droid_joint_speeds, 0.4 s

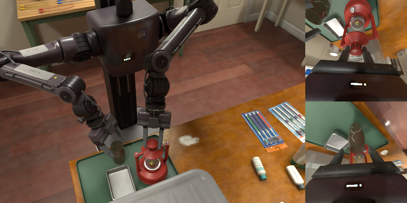R joints -34 101 36 130 -56 3 101, 451 -244 113, 39 31 -87, -62 79 0, 78. L joints 128 -2 -118 85 -44 14 150, 559 -146 193, 42 -31 -85, 60 80 0, 40. Torso joints 582. Base. Camera 978 -384 915, -60 34 -72, 49 87 1

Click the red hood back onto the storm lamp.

[0.00, 0.00, 0.00, 0.01, 0.00, -0.01, 0.00, 0.29, -0.01, 0.00, 0.00, 0.01, 0.00, -0.01, 0.00, 0.40, 0.001, 0.000, 0.000, 0.000]
